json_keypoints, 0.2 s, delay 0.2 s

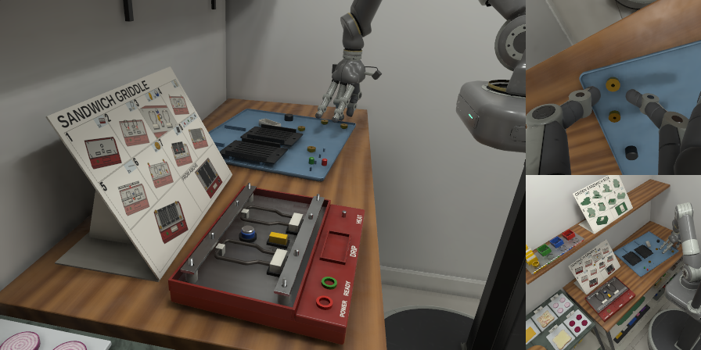R 428 -386 924, 0 0 -100, 44 90 0, 36, tips 0 -31 176, 30 123 159, 0 28 178, -30 123 159. Base. Camera 403 980 1301, 20 -89 -42, -97 -23 3
{"arm": {"points": [428.2, -385.5, 1043.8, 415.5, -410.6, 923.9, 440.2, -360.6, 923.8], "thumb": [0.0, -30.7, 175.6], "index": [30.3, 122.7, 158.8], "middle": [0.0, 28.3, 177.6], "ring": [-30.3, 123.0, 158.6]}, "base": [0.0, 0.0, 0.000]}

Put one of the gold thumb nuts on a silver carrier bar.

{"arm": {"points": [427.2, -386.1, 1010.8, 415.1, -410.1, 890.6, 439.7, -360.4, 891.0], "thumb": [0.0, -30.6, 175.7], "index": [30.3, 125.3, 157.2], "middle": [0.0, 28.5, 177.6], "ring": [-30.3, 125.2, 156.7]}}
